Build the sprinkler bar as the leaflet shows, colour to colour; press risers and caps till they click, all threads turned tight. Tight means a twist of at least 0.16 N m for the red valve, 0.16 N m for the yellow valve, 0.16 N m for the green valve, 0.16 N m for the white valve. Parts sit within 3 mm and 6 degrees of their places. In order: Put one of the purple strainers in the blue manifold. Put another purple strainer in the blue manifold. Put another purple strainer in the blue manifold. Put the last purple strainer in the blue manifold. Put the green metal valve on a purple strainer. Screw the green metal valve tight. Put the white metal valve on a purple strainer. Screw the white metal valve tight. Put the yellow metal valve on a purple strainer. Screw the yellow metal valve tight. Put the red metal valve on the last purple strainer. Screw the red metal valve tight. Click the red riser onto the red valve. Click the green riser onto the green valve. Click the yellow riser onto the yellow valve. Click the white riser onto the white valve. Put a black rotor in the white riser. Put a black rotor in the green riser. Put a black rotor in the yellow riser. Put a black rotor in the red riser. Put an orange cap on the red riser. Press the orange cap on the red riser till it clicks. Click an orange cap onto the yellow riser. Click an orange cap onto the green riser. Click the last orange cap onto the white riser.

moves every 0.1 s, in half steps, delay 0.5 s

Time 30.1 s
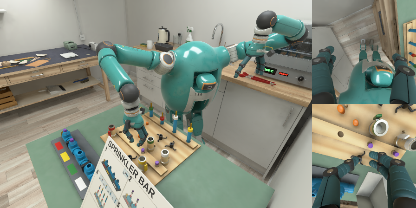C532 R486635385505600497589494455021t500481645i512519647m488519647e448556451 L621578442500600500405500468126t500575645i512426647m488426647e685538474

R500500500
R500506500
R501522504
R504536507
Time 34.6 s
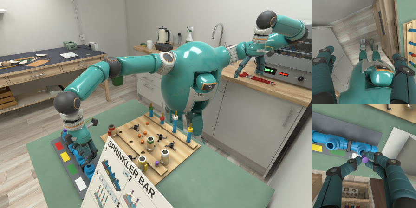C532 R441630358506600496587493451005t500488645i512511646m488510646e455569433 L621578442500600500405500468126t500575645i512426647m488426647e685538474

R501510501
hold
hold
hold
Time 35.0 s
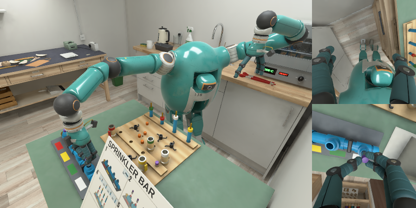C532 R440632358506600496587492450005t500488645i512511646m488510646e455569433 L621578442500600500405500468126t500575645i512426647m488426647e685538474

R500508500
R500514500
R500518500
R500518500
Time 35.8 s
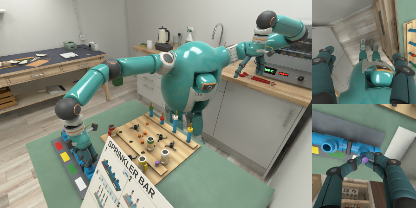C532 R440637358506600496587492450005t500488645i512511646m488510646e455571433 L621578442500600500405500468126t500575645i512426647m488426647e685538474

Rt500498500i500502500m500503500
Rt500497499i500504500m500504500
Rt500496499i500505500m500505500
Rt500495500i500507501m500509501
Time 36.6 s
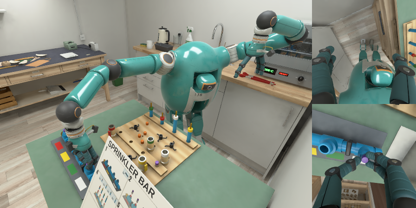C532 R440638358506600495586492450010t500485645i512512646m488511646e455572433 L621578442500600500405500468126t500575645i512426647m488426647e685538474

R511458509500502500500
R537462526500506500500
R562478544500510500500m500499500
R579492550500514500500
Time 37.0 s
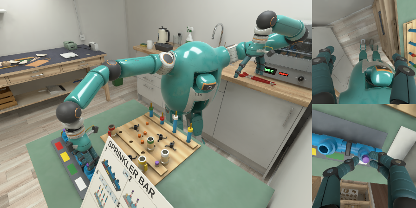C532 R440639358506600496587492450023t500481645i512520647m488521647e455572433 L621578442500600500405500468126t500575645i512426647m488426647e685538474

R588498548501514499500
R593502538501514499500
R596504527501514499500
R597506513503514500500
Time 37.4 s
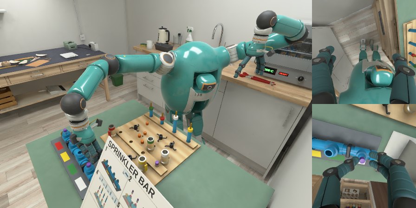C532 R446632362506600495585492448022t500481645i512519647m488520647e452567437 L621578442500600500405500468126t500575645i512426647m488426647e685538474

R599508503503516500500
R598508493501516499500
R596508482501514499500
R588510476501512499500e527528446
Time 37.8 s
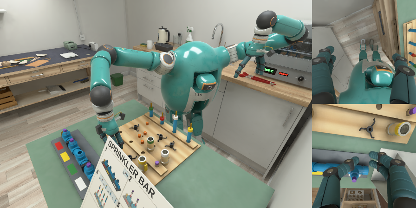C532 R468632372505600495578493438021t500481645i512519647m488519647e448558447 L621578442500600500405500468126t500575645i512426647m488426647e685538474

R577512472500512500500
R558510475500510500500
R539512481
R519506488500502500500
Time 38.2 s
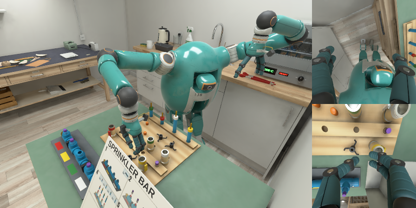C532 R489633371504600495570494429021t500481645i512519647m488519647e451564439 L621578442500600500405500468126t500575645i512426647m488426647e685538474

hold
hold
hold
hold
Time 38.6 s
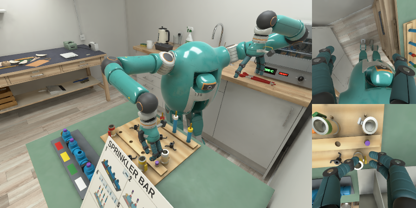C532 R503635366504600495566494425021t500481645i512519647m488519647e458569430 L621578442500600500405500468126t500575645i512426647m488426647e685538474

R508518506
R516534512499500499500
R519544515
R516544512
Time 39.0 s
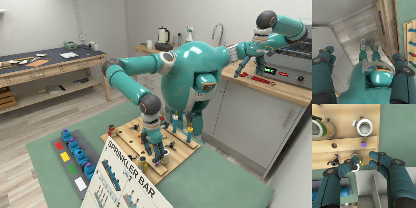C532 R503636366504600495565494424021t500481645i512519647m488519647e458569429 L621578442500600500405500468126t500575645i512426647m488426647e685538474

R512538508
R505530503t500504500i500496500m500496500
R500520500t500505500i500495500m500495500
Ri500495500m500495500
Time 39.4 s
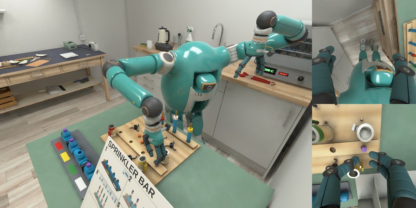C532 R506642368504600495565493424021t500481645i512519647m488519647e458571429 L621578442500600500405500468126t500575645i512426647m488426647e685538474

R499502501t500505500i500495500m500495500
Rt500502499i500499499m500498499
Rt500505498i500496498m500496498
Rt500501500i500499500m500498500
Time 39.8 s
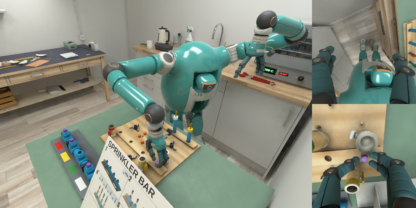C532 R508648369504600495565493425018t500482645i512517647m488517647e458573428 L621578442500600500405500468126t500575645i512426647m488426647e685538474

Rt500504499i500497499m500497499
Rt500507498i500495499m500494499
Rt500508497i500494498m500494498
Ri500494498m500494498
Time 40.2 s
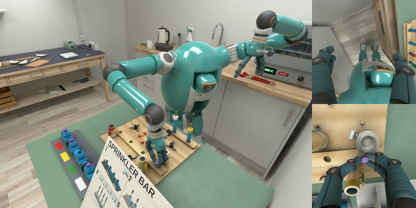C532 R508649369504600495565493425008t500487645i512513646m488512646e458574428 L621578442500600500405500468126t500575645i512426647m488426647e685538474

R500496500i500494498m500494498
R500472500
R494442500
R477420501
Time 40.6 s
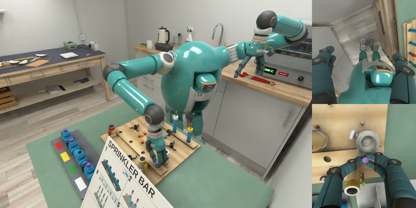C532 R508649369504600495565493425006t500489645i512512646m488511646e458574428 L621578442500600500405500468126t500575645i512426647m488426647e685538474

R457412503
R433424503
R412442503
R399460504500502500500
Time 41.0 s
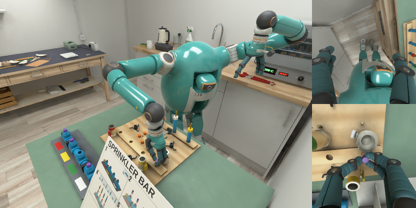C532 R507643369504600495565493424005t500489645i512511646m488511646e458571429 L621578442500600500405500468126t500575645i512426647m488426647e685538474

R393474506
R391484506
R389492504
R389500504500502500500
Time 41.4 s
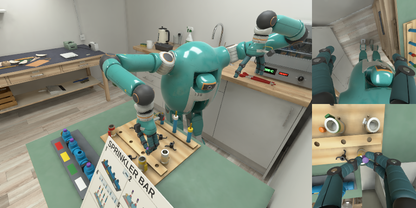C532 R493626370504600495565493424005t500489645i512511646m488511646e453563438 L621578442500600500405500468126t500575645i512426647m488426647e685538474

R391504506
R392508505
R394514503
R400518505
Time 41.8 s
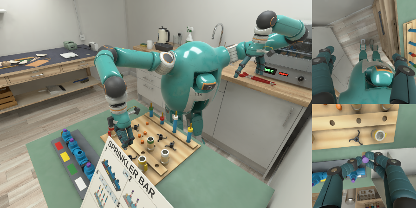C532 R472622370504600495564493424005t500489645i512511646m488511646e450559445 L621578442500600500405500468126t500575645i512426647m488426647e685538474

R410518504
R430516503
R454516503
R477510501
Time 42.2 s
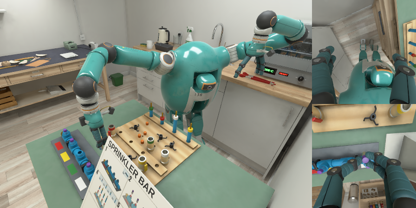C532 R445624371505600495564493423005t500489645i512511646m488511646e448557449 L621578442500600500405500468126t500575645i512426647m488426647e685538474

R493502501499502501500
R500500500
hold
R500498500
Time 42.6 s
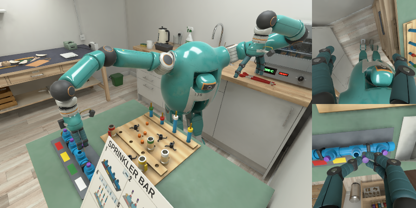C532 R429628372505600495564493423005t500489645i512511646m488511646e448561446 L621578442500600500405500468126t500575645i512426647m488426647e685538474

R500486500
R501476499
R500482500
R500494500
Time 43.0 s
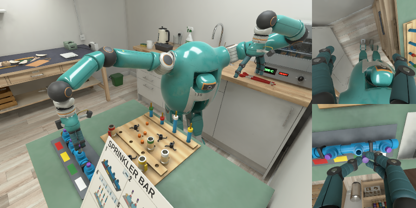C532 R428628372505600494563493423005t500489645i512511646m488511646e448561447 L621578442500600500405500468126t500575645i512426647m488426647e685538474

hold
hold
R494512508
R488524516
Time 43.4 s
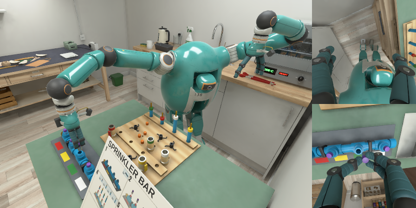C532 R428625372504600494563493423005t500489645i512511646m488511646e448560447 L621578442500600500405500468126t500575645i512426647m488426647e685538474

R486526518497500500500
R492522512
R497516505
R500512500
R499510499
